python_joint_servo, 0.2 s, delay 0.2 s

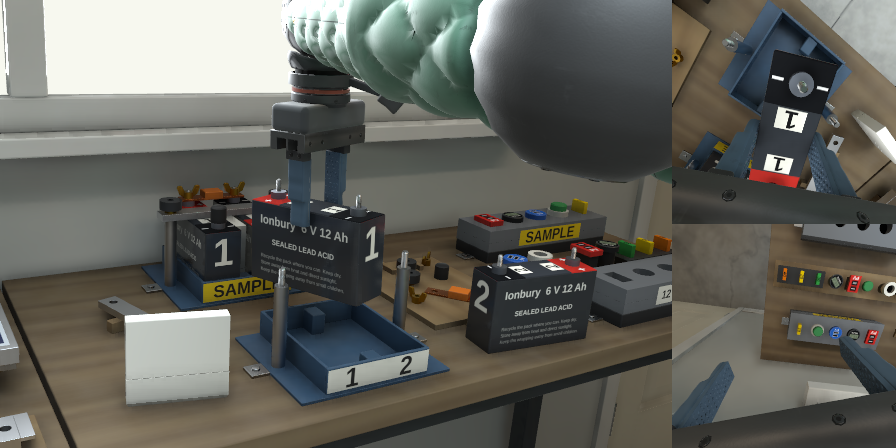R joints 120 59 -99 114 -70 99 -124, 662 -299 344, 0 0 -100, 0 100 0, 110. L joints 104 60 -102 101 98 -90 43, 774 403 167, -4 0 -100, -5 100 0, 50. Torso joints 573. Base. Camera 250 1045 400, 59 -76 -29, -78 -63 6
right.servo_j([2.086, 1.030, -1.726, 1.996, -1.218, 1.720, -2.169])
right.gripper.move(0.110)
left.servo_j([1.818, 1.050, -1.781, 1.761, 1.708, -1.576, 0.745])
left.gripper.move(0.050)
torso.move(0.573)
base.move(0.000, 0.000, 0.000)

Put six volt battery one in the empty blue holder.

right.servo_j([2.084, 1.031, -1.727, 1.996, -1.220, 1.719, -2.171])
left.servo_j([1.795, 1.106, -1.789, 1.814, 1.676, -1.574, 0.342])
left.gripper.move(0.040)
torso.move(0.574)
